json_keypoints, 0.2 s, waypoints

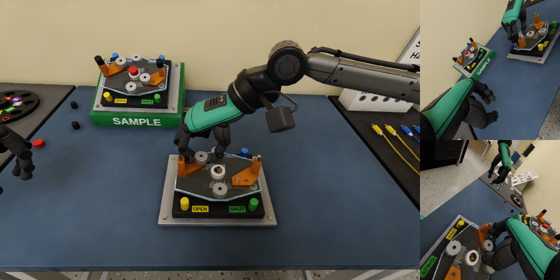R 441 -98 75, 1 3 -100, 32 95 3, 31, tips 14 24 125, 24 69 125, 6 70 125, -10 40 65, -22 39 58. L 428 205 109, 0 0 -100, -77 64 0, 21, tips 15 -28 125, 24 -65 126, 6 -64 126, -10 -40 66, -22 -39 60. Base. Head -16 32. Camera 175 -24 379, 69 -23 -69, -26 -96 6
{"right": {"points": [439.2, -101.4, 195.1, 433.0, -122.4, 74.4, 449.0, -74.4, 75.8], "thumb": [14.2, 23.8, 124.5], "index": [24.0, 69.2, 125.3], "middle": [6.4, 69.5, 125.1], "ring": [-9.9, 39.7, 64.7], "little": [-21.6, 39.1, 58.3]}, "left": {"points": [428.2, 204.5, 229.4, 412.0, 217.9, 109.5, 443.6, 191.6, 109.3], "thumb": [14.6, -28.4, 124.6], "index": [24.0, -64.6, 125.7], "middle": [6.2, -64.5, 125.6], "ring": [-10.1, -40.0, 66.2], "little": [-21.6, -38.8, 59.6]}, "base": [0.0, 0.0, 0.000], "head": [-0.273, 0.557]}

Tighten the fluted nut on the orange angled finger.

{"right": {"points": [439.4, -101.2, 194.7, 434.8, -117.2, 74.2, 447.4, -79.3, 75.3], "thumb": [15.2, 29.8, 124.5], "index": [24.0, 64.3, 125.3], "middle": [6.4, 64.5, 125.1], "ring": [-9.9, 40.6, 66.1], "little": [-21.5, 39.2, 59.8]}, "left": {"points": [428.5, 204.4, 229.2, 412.2, 217.9, 109.3, 444.0, 191.5, 109.1], "thumb": [14.7, -27.8, 124.5], "ring": [-10.2, -40.2, 65.6], "little": [-21.3, -38.8, 59.7]}, "base": [0.0, -0.1, 0.000], "head": [-0.275, 0.556]}
